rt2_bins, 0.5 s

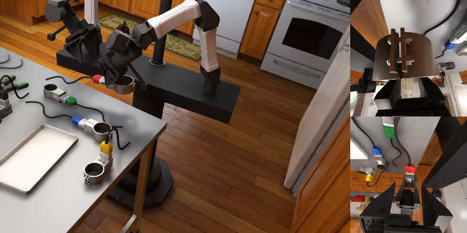R 339 -162 1002, 1 67 -74, -100 7 4, 66. L 336 -54 929, -3 -67 -74, 100 2 -7, 40. Camera 1252 424 1581, -78 -17 -60, -33 93 17

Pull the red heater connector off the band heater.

0 129 139 138 154 120 138 31 130 115 140 115 121 124 154
